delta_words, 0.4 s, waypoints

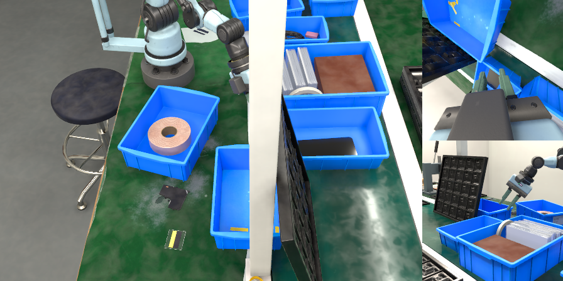R 80 808 836, 35 82 -45, -42 57 71, 30. Camera 927, -4 73 69, 100 6 0

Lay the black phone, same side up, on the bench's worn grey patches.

R right 50 down 2 near 3 tipaway 21 cw 11 tipright 14
